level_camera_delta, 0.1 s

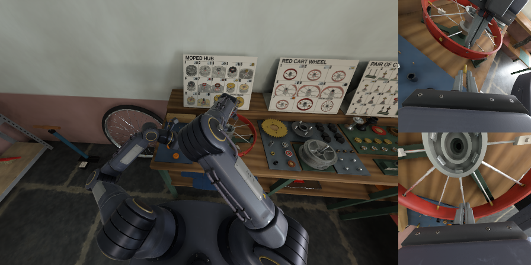R 60 597 429, -26 96 -13, 43 0 -90, 2. L -37 607 389, 77 63 10, 40 -35 -84, 8. Base. Head 5 52. Camera 679, 0 79 62, 100 0 0

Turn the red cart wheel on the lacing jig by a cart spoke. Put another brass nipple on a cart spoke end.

R499500499500500500498 L516510503509506501492 B500500500
